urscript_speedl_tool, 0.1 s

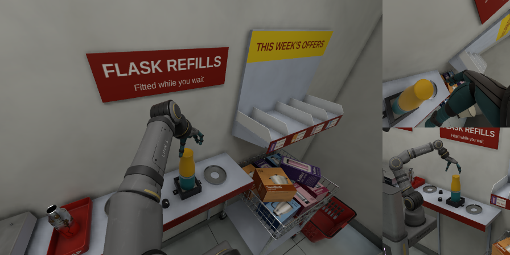R -4 366 427, 0 100 1, 67 0 74, 81, tips 13 -11 103, 18 89 104, 4 90 105. Base. Camera 652, 0 54 84, 100 0 0

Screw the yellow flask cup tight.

speedl(in_tool([-0.118, -0.064, -0.028, 0.02, -0.01, -0.28]), a=5)
rq_move(0)
set_thumb([0.000, 0.000, 0.000])
set_index([0.000, 0.000, 0.000])
set_middle([0.000, 0.000, 0.000])
set_base([0.000, 0.000, 0.00])
